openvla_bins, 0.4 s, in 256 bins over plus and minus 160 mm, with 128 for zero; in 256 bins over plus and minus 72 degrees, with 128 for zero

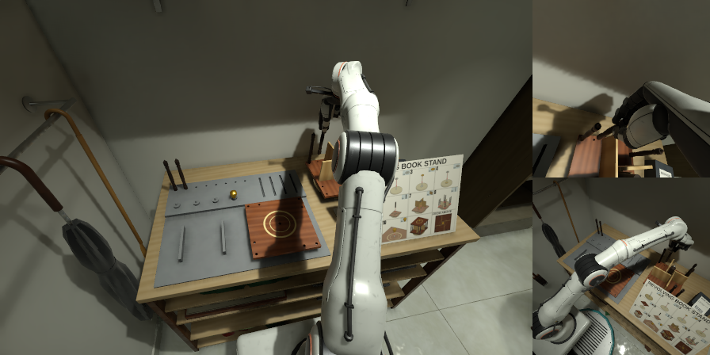R 254 -218 982, 0 74 68, 15 -67 73, 3, tips 21 54 176, 34 78 178, 9 79 178, -14 61 79, -31 59 72. Base. Camera 1568, 0 -74 -67

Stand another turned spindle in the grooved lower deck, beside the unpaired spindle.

129 137 139 128 128 128 0 128 128 128 128 128 128 128 128 128 128 128 128 128 128 128 128 128 128
